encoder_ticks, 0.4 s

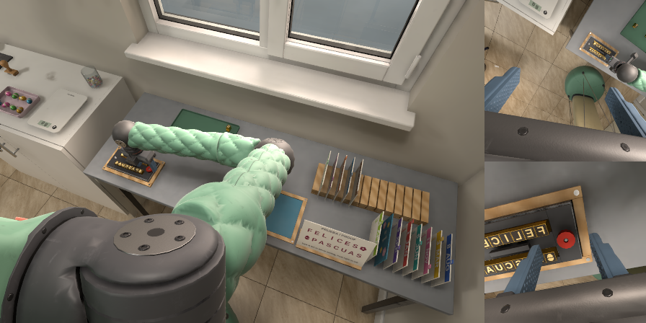R joints 47 17 -86 95 48 -84 96, 593 115 816, 0 0 -100, -31 -95 0, 60. L joints 114 69 -100 112 102 -98 44, 678 425 1415, 0 0 -100, 0 -100 0, 110. Torso joints 914. Base. Camera 46 -337 1783, 51 7 -85, 7 -100 -4
2582,2244,1065,3124,2594,1094,3143,60,3348,2830,906,3325,3213,934,2544,110,914,0,0,2048

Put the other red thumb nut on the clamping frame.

2631,2268,1101,3230,2648,1006,3182,60,3348,2831,906,3326,3212,934,2543,110,915,0,0,2048
